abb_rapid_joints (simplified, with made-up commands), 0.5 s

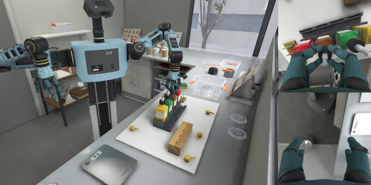R joints 99 92 -70 141 113 -108 18, 279 -301 303, 0 0 -100, 83 56 0, 112, tips 19 -66 131, 19 66 131, -19 66 131, -19 -66 131. L joints 40 122 -52 137 -78 68 -48, 280 402 184, 0 0 -100, 35 -94 0, 10, tips 19 14 128, 19 -13 128, -19 -10 128, -19 12 128. Torso joints 819. Base. Camera 1114 -191 667, -82 35 -45, 39 92 0
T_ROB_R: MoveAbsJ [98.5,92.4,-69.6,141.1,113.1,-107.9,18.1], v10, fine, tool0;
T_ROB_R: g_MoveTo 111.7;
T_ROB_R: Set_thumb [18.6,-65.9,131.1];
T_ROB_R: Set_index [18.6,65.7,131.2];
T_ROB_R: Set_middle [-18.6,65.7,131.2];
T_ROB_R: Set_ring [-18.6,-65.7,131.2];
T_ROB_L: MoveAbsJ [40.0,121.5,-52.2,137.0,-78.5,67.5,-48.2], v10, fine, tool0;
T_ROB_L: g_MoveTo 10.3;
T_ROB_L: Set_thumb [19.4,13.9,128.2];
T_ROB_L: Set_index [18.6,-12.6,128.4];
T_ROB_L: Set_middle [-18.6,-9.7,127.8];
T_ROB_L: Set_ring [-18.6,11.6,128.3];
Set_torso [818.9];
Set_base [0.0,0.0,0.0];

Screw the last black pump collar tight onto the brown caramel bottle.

T_ROB_R: MoveAbsJ [98.5,92.3,-69.6,141.1,113.2,-107.9,18.2], v10, fine, tool0;
T_ROB_L: MoveAbsJ [42.8,119.9,-54.0,136.6,-79.6,69.7,-113.8], v30, fine, tool0;
T_ROB_L: g_MoveTo 0.0;
T_ROB_L: Set_thumb [17.7,-7.1,117.4];
T_ROB_L: Set_index [21.6,23.1,101.5];
T_ROB_L: Set_middle [-14.6,20.3,106.8];
T_ROB_L: Set_ring [-15.6,-22.6,104.2];
Set_base [0.1,-0.1,0.0];
